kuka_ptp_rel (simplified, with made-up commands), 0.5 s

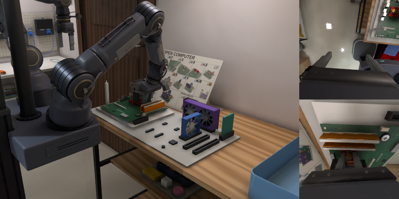R joints -4 57 8 86 -7 37 98, 530 -23 824, 0 38 -93, -99 -9 -4, 23. L joints -4 -8 -15 110 -23 75 -5, 315 348 1073, 0 0 -100, 0 -100 0, 110. Torso joints 512. Base. Camera -345 -1014 1315, 63 70 -34, 74 -67 0

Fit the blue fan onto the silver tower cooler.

R: PTP_REL {A1 0.36, A2 -6.06, A3 -0.93, A4 2.38, A5 0.16, A6 3.65, A7 -0.20}
